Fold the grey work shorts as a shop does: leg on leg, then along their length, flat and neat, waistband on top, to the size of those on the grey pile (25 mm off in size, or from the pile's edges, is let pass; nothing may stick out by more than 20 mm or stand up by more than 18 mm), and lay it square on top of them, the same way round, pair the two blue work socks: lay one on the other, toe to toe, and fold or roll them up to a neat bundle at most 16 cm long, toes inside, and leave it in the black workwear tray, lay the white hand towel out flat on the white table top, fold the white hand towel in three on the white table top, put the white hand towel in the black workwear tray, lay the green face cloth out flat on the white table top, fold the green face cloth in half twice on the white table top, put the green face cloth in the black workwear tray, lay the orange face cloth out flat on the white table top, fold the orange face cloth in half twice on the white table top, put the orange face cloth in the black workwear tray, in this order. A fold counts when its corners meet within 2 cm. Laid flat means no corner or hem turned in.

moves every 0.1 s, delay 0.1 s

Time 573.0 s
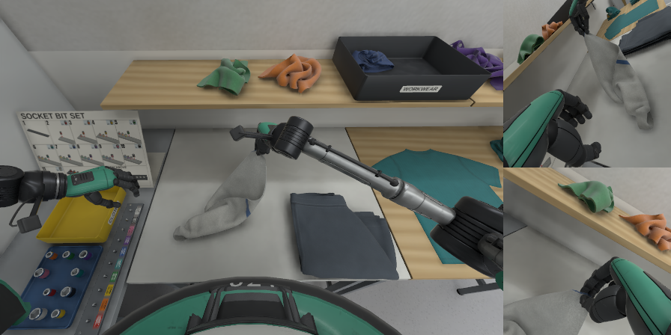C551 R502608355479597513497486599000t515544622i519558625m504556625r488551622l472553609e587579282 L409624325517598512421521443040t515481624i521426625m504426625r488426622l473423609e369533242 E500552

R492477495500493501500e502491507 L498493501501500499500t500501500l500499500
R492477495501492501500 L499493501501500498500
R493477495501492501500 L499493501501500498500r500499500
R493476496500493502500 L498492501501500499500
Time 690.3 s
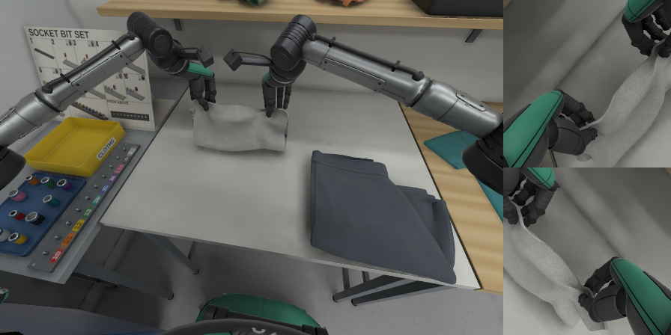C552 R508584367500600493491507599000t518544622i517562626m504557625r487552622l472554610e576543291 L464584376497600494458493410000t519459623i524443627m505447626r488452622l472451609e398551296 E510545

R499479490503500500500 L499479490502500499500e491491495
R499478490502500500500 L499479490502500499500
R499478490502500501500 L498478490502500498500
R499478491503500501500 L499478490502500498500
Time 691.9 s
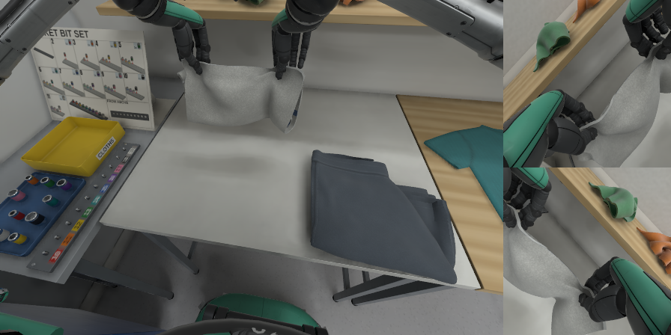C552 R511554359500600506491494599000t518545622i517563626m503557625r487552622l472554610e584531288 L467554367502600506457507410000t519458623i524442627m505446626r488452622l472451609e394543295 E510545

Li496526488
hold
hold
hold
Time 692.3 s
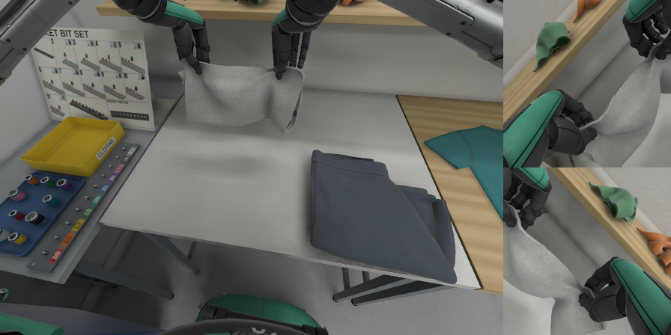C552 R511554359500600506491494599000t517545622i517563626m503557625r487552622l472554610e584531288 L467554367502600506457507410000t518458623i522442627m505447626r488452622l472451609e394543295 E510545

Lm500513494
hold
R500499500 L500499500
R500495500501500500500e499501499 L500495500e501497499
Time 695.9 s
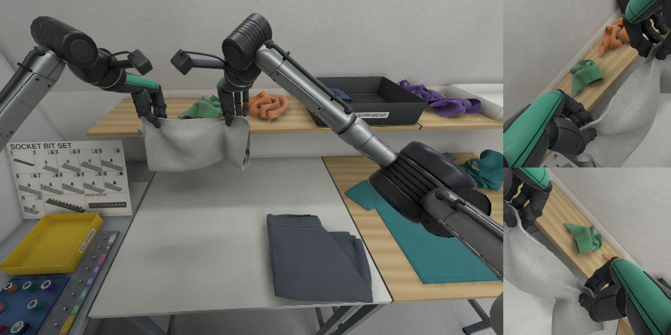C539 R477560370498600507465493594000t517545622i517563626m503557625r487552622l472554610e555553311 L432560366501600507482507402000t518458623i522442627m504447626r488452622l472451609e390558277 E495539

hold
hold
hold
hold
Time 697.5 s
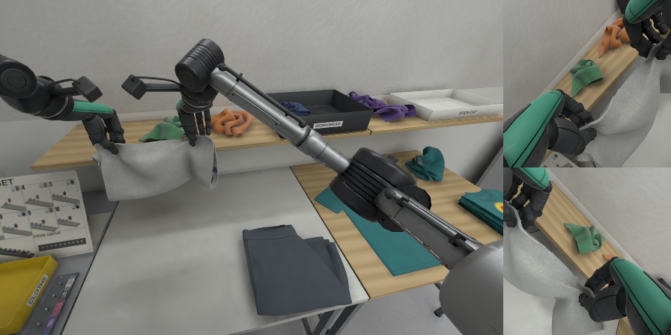C536 R461561366497600506454493589000t517545622i517563626m503557625r487552622l472554610e545554317 L417561357500600507494507400000t518458623i522442627m504447626r488452622l472451609e386558263 E488536

B502471500
B503460500
L509498502499500501500 B504452500
B505448500
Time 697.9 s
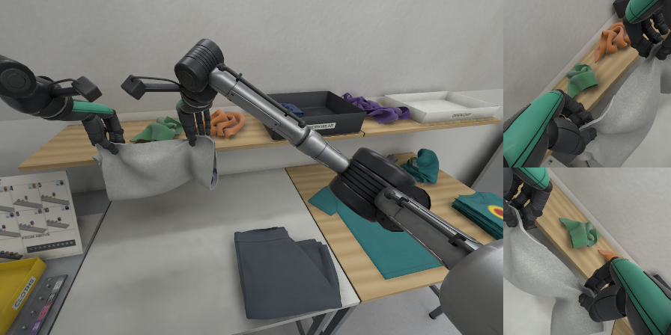C536 R461561366498600506454493589000t518545622i517563626m503557625r487552622l472554610e547554317 L417561357500600507494507400000t518458623i522442627m504447626r488452622l472451609e387559263 E488536

B504447500
B504451500
R497499498500500500500 B503459501
B502470500
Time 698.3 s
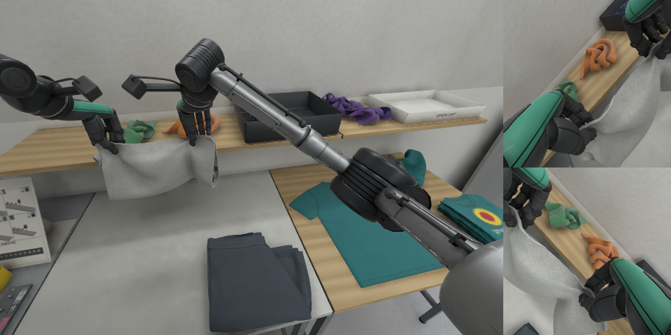C536 R461561366497600506454493589000t518545622i517563626m503557625r487552622l472554610e544554316 L417560356499600506494506400000t518458623i522442627m504447626r488452622l472451609e385558263 E488536

B501483500
hold
hold
B500499500
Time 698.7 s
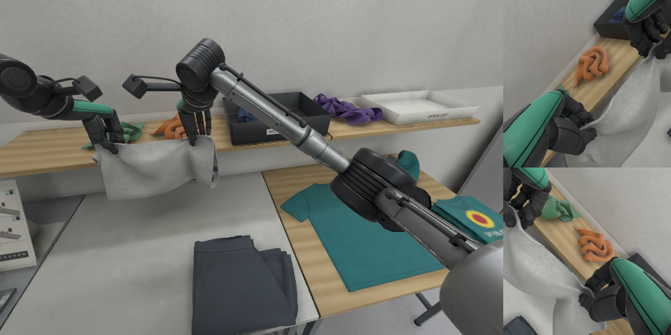C536 R461561366496600506454493589000t518545622i517563626m503557625r487552622l472554610e544554316 L417560356499600506494506400000t518458623i522442627m504447626r488452622l472451609e384558263 E488536

B500497500
B501496500
B501496500
B500495500
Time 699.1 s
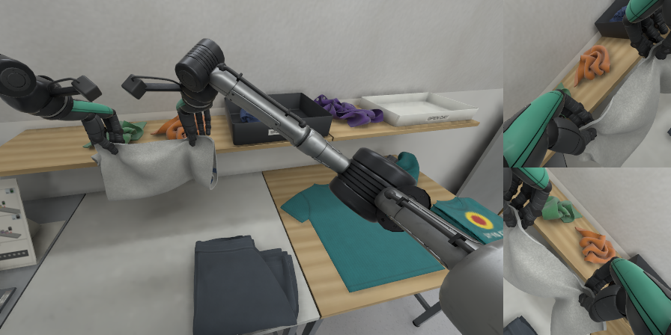C536 R461561366497600506454493589000t518545622i517563626m503557625r487552622l472554610e546554317 L417561356500600507494507400000t518458623i522442627m504447626r488452622l472451609e386558263 E488536

B500494500
B501493500
B501493500
B500492500
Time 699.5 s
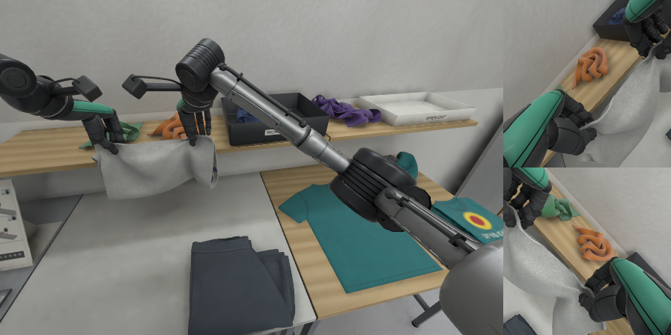C536 R461561366497600506454493589000t518545622i517563626m503557625r487552622l472554610e546554317 L417561357500600507494507400000t518458623i522442627m504447626r488452622l472451609e386558263 E488536

B500491500
B501490500
B501490500
B501490500
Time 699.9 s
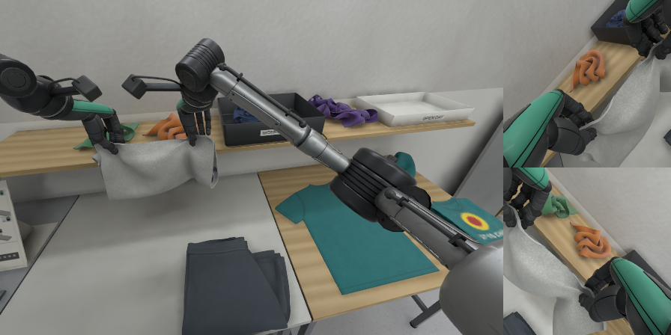C536 R461561366497600506454493589000t518545622i517563626m503557625r487552622l472554610e545554317 L417560356500600507494507400000t518458623i522442627m504447626r488452622l472451609e385558263 E488536

B501490500
B501490500
B501489500
B501489500
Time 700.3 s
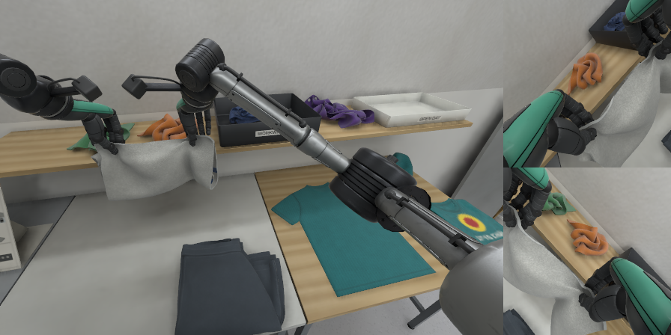C536 R461561366497600506454493589000t518545622i517563626m503557625r487552622l472554610e546554317 L417561356500600507494506400000t518458623i522442627m504447626r488452622l472451609e386558263 E488536

B501489500
B501490500
B500490500
B500490500
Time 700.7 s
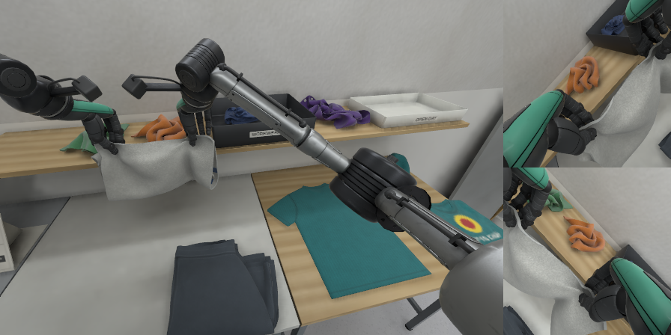C536 R461561366497600506454493589000t518545622i517563626m503557625r487552622l472554610e545554317 L417560356500600507494507400000t518458623i522442627m504447626r488452622l472451609e385558263 E488536

B501490500
B501491500
B501491500
B501492500
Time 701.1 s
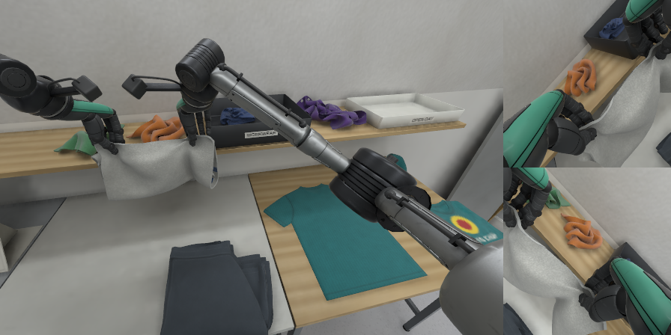C536 R461561366497600506454493589000t518545622i517563626m503557625r487552622l472554610e545554317 L417560356500600507494507400000t518458623i522442627m504447626r488452622l472451609e385558263 E488536

B501493500
B500493500
B500494500
B500495500
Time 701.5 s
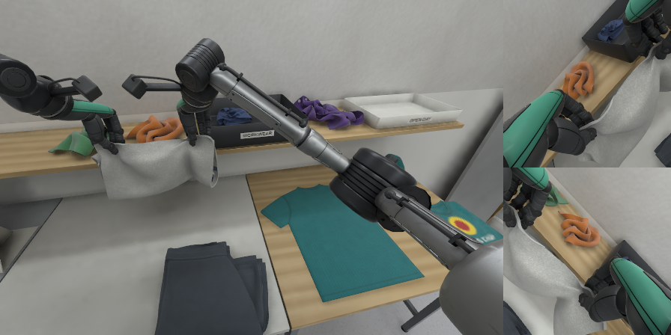C536 R461561366497600506454493589000t518545622i517563626m503557625r487552622l472554610e546554317 L417561356500600506494506400000t518458623i522442627m504447626r488452622l472451609e386558263 E488536

B500496500
B500496500
hold
B501498500
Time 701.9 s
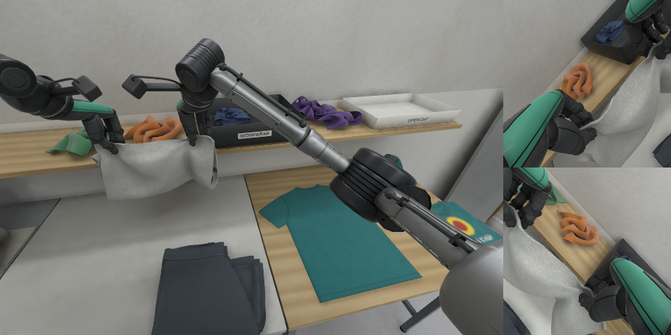C536 R461561366497600506454493589000t518545622i517563626m503557625r487552622l472554610e545554317 L417560356500600507494507400000t518458623i522442627m504447626r488452622l472451609e386558263 E488536

hold
hold
hold
hold
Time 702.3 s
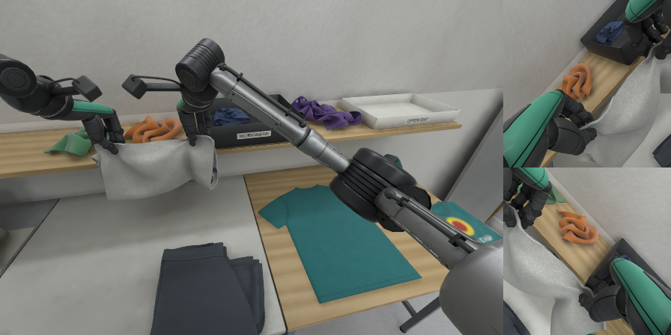C536 R461561366497600506454493589000t518545622i517563626m503557625r487552622l472554610e545554317 L417561356500600506494506400000t518458623i522442627m504447626r488452622l472451609e386558263 E488536

hold
hold
hold
hold
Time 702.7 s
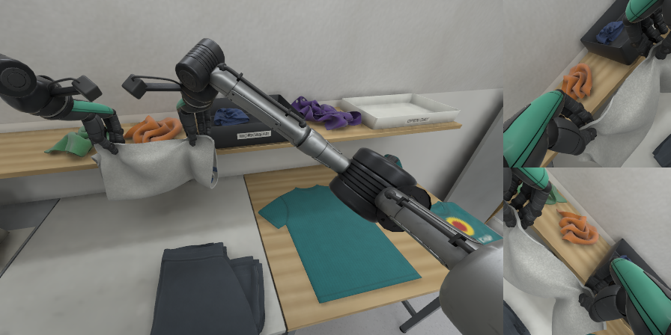C536 R461561366497600506454493589000t518545622i517563626m503557625r487552622l472554610e545554317 L417560356500600507494507400000t518458623i522442627m504447626r488452622l472451609e386558263 E488536

hold
hold
hold
hold
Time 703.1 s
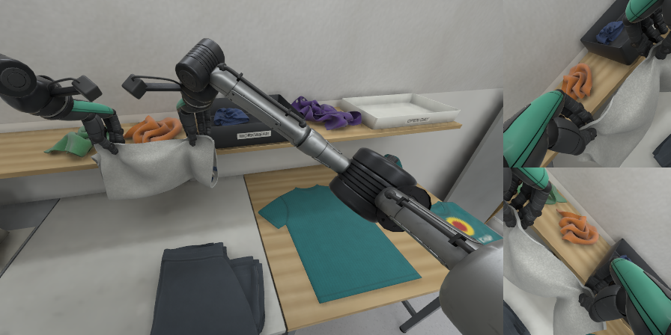C536 R461561366497600506454493589000t518545622i517563626m503557625r487552622l472554610e545554317 L417561356500600507494507400000t518458623i522442627m504447626r488452622l472451609e386558263 E488536

hold
hold
hold
hold
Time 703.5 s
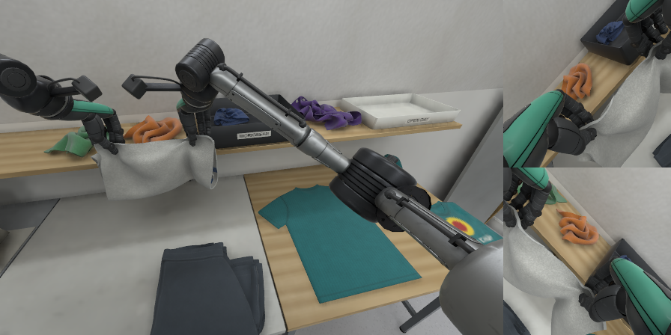C536 R461561366497600506454493589000t518545622i517563626m503557625r487552622l472554610e545554317 L417561356500600507494507400000t518458623i522442627m504447626r488452622l472451609e386558263 E488536

hold
hold
hold
hold
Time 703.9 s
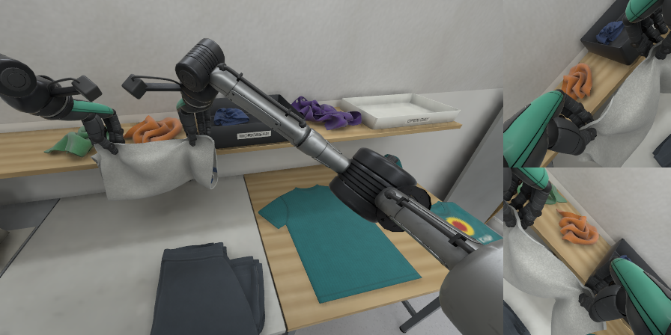C536 R461561366497600506454493589000t518545622i517563626m503557625r487552622l472554610e545554317 L417561356500600507494507400000t518458623i522442627m504447626r488452622l472451609e386558263 E488536

hold
hold
hold
hold
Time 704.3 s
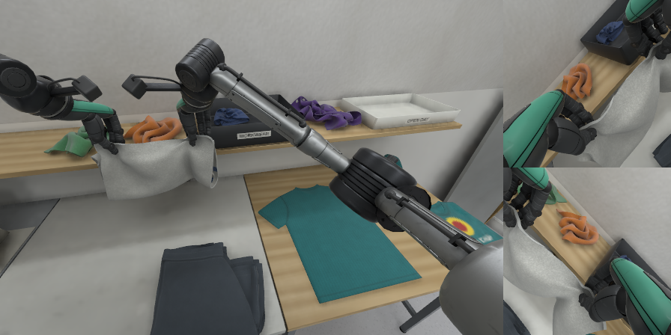C536 R461561366497600506454493589000t518545622i517563626m503557625r487552622l472554610e545554317 L417561356500600507494507400000t518458623i522442627m504447626r488452622l472451609e386558263 E488536

hold
hold
hold
hold
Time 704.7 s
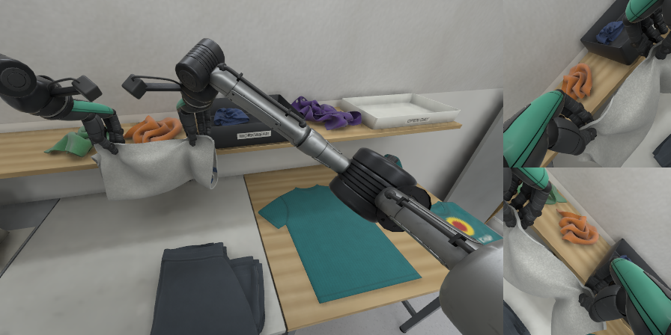C536 R461561366497600506454493589000t518545622i517563626m503557625r487552622l472554610e545554317 L417561356500600507494507400000t518458623i522442627m504447626r488452622l472451609e386558263 E488536

hold
hold
B499498500
B495494500
B491490500
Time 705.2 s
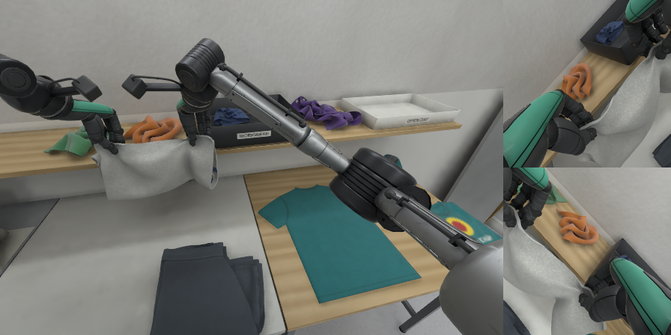C536 R461561366497600506454493589000t518545622i517563626m503557625r487552622l472554610e546554317 L417561356500600506494506400000t518458623i522442627m504447626r488452622l472451609e386558263 E488536

B492490500
hold
B499498500
B500497500
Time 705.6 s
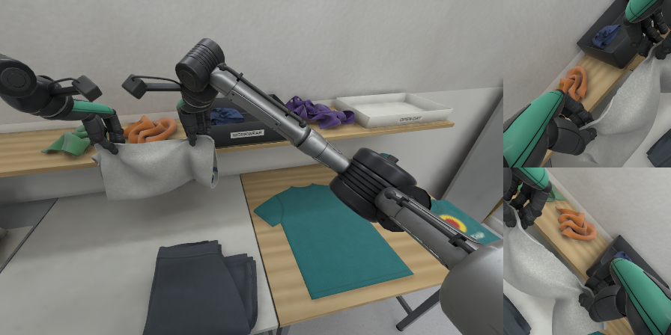C536 R461560366496600506454493589000t518545622i517563626m503557625r487552622l472554610e543554318 L417560357499600507494507400000t518458623i522442627m504447626r488452622l472451609e384558264 E488536

B500496500
B500495500
B500492500
B500491500
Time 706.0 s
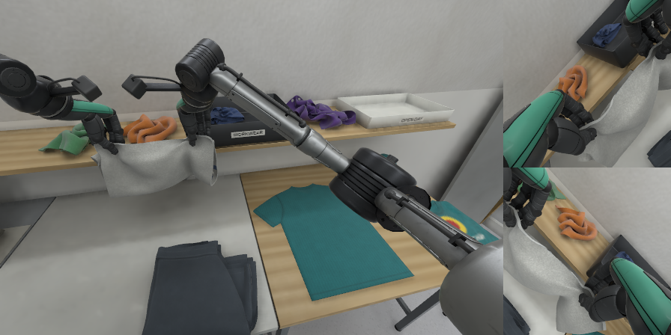C536 R461561366497600506454493589000t518545622i517563626m503557625r487552622l472554610e546554316 L417561356500600506494506400000t518458623i522442627m504447626r488452622l472451609e386558263 E488536

B500491500
B500490500
B500490500
B500490500
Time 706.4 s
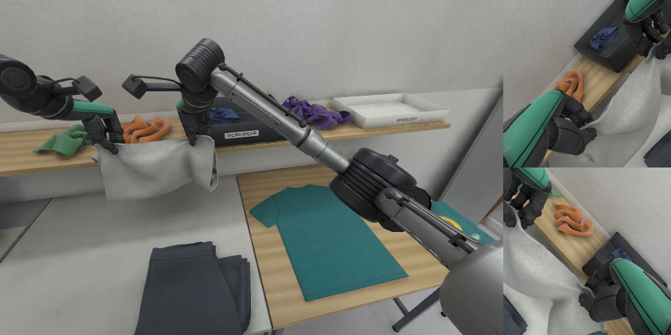C536 R461561366497600506454493589000t518545622i517563626m503557625r487552622l472554610e545554317 L417561356500600507494507400000t518458623i522442627m504447626r488452622l472451609e385558263 E488536

B500490500
B500491500
B500492500
B500493500
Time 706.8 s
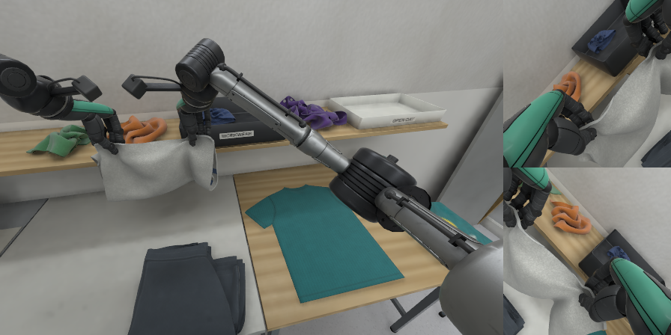C536 R461561366497600506454493589000t518545622i517563626m503557625r487552622l472554610e545554317 L417560356500600507494507400000t518458623i522442627m504447626r488452622l472451609e385558263 E488536

B500494500
B500496500
hold
hold
